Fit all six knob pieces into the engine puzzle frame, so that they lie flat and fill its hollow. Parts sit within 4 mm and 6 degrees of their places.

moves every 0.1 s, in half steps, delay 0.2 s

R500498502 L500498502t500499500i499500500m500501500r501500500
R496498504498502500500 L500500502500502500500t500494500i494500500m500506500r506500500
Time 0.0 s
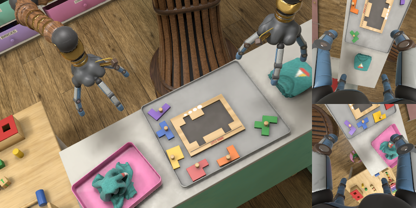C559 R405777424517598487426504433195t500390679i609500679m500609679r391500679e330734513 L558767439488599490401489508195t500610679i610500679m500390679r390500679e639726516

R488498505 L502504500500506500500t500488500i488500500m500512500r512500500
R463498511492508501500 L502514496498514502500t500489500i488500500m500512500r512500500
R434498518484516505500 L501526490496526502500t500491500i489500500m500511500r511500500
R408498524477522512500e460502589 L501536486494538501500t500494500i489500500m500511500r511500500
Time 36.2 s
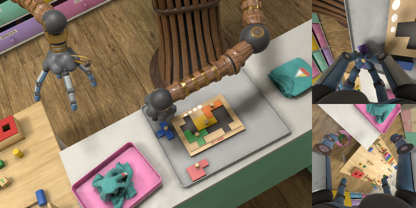C559 R367777431483591463413468461195t500390679i609500679m500609679r391500679e320729542 L449834436485591539589529466011t500515678i516501679m500484680r485501678e548770465

L545468488500450500500
L558486485500432500500e605510515
L566494482500420502500r521497487e617512522
L568498482502416502500e616514530
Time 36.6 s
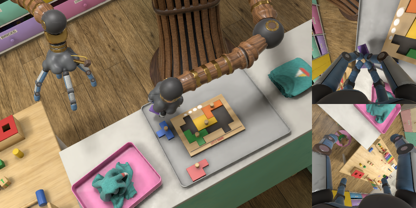C559 R367777431484591463413469461195t500390679i609500679m500609679r391500679e320729542 L455824434475591532596528494011t500515678i516501679m500484680r485501678e560765465

L566498484502416502500e606508533
L562498483500418500500e593498534
L560498483500420500500e579496533
L560498485502422502500e570496532
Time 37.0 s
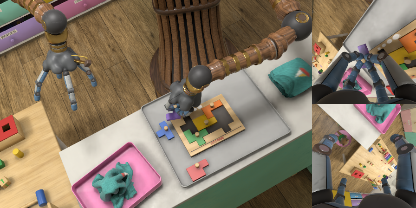C559 R367777431484591463413468461195t500390679i609500679m500609679r391500679e320729542 L469824429460591510580529553011t500515678i516501679m500484680r485500678e586767471

L557500487502424502500e552522531
L558498485500424500500i478496487e529568531
L558498483500420500500e518566526
L558500481500416500500
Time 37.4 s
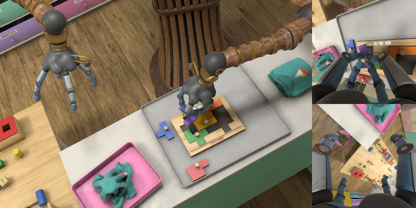C559 R367777431484591463413469461195t500390679i609500679m500609679r391500679e320729542 L482824424461591486536529589011t500515678i516501679m500484680r485500678e602767479

L558500481500416498500
L558500481500416498500e494502497
L554500481500416498500t500487492m501526484r521496487e485500491
L550506482500424498500e477498486
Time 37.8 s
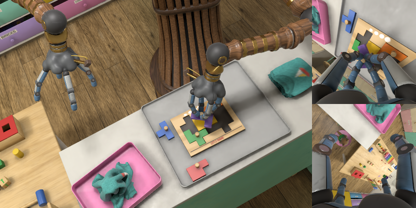C559 R367777431484591463413468461195t500390679i609500679m500609679r391500679e320729542 L495824419477591466476529593011t500515678i516501679m500484680r485500678e606777484

L541510486500438498500e479486484
L529510490500458498500e487488489
L516506495500478498500
L506502501
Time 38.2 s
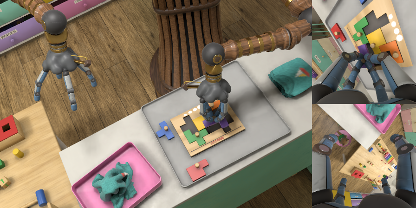C559 R367777431483591463413468461195t500390679i609500679m500609679r391500679e320729542 L506825414497591459432529568011t500514678i516500679m500484680r485500678e604776482

L502500502498498498500
hold
hold
L502506504t500488493i478495486m502527484
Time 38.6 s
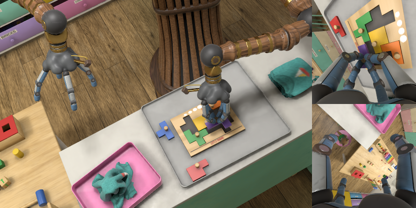C559 R367777431483591463413468461195t500390679i609500679m500609679r391500679e320729542 L507826414501591458428530563011t500514678i516501679m500484680r485500678e603775481

L501514506498502502500
L503522506
L503530506
L502532502
